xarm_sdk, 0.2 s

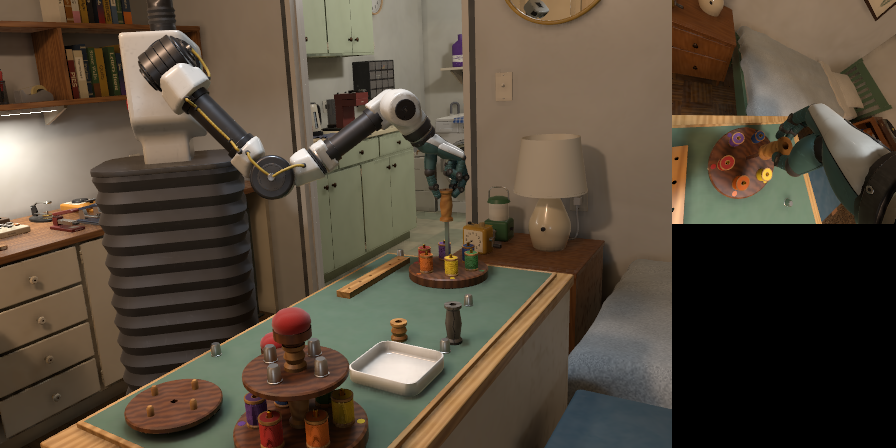R 596 -284 206, 1 -2 -100, 98 17 1, 21, tips 15 28 124, 24 63 125, 6 65 126, -10 43 56, -22 41 51. Base. Camera 169 -1583 479, 13 96 -24, 99 -15 -7
arm.set_servo_cartesian([595.8, -283.9, 205.8, 179.7, 1.0, 99.9])
arm.set_gripper_position(183)
arm.move_thumb(15.2, 28.4, 124.3)
arm.move_index(24.0, 63.0, 124.8)
arm.move_middle(6.1, 65.0, 125.5)
arm.move_ring(-10.5, 42.9, 55.9)
arm.move_little(-22.0, 41.5, 51.0)
base.move(0.0, 0.0, 0.0)

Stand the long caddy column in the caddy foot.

arm.set_servo_cartesian([595.9, -284.0, 200.1, 179.7, 1.0, 99.9])
arm.set_gripper_position(54)
arm.move_thumb(15.4, 41.6, 120.9)
arm.move_index(23.2, 59.0, 123.4)
arm.move_middle(6.0, 55.6, 122.1)
arm.move_ring(-9.8, 42.6, 56.1)
arm.move_little(-21.6, 41.5, 51.0)
base.move(0.1, 0.2, 0.0)
